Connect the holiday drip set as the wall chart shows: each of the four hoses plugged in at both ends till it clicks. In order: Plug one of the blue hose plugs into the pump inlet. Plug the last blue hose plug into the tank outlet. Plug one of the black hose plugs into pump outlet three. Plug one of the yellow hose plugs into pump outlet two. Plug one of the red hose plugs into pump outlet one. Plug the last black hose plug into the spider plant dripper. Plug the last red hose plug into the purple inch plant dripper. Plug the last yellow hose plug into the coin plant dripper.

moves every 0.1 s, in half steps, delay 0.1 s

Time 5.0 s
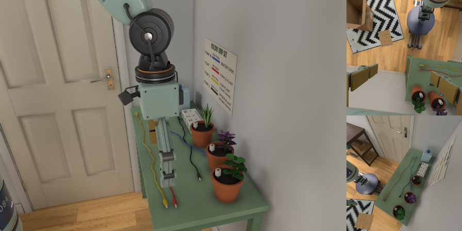C528 R488605390500600500478500597176e407435398

hold
R499502508
R498506518
R497512543500498500500
R494520572500496500496
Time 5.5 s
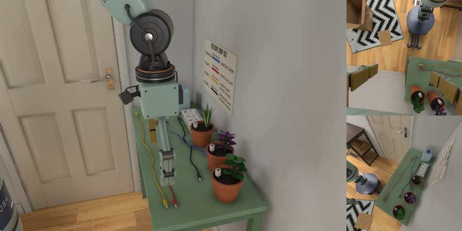C528 R488606393500600500477500597176e407435398

R494526599500492500500
R493530615503488499488
R490532623504484499500
R490532625504478499477
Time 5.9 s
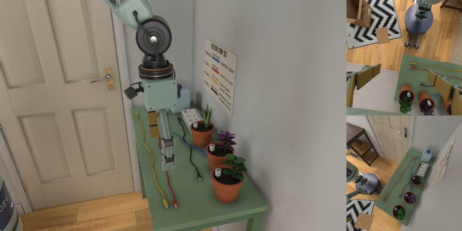C528 R486613419500600500469501595160e411437413

R492532623505474497500
R492532623507470498468
R490530625509468499500
R492532625509468499467
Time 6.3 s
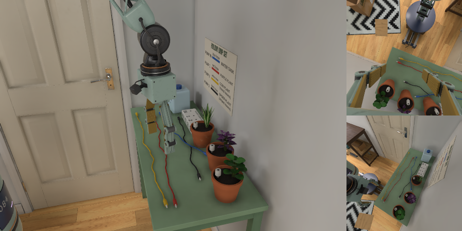C528 R485619443501600500451500587124e414440424

R492530625509466499500
R490532625509466499468
R492532625509466499500
R492530625509466499469
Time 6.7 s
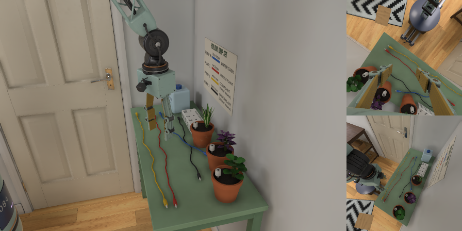C528 R483626470501600503431498572082e417445440

R492530625509466499500
R492530625509466499471
R492530625509466497500
R492532625509468497483
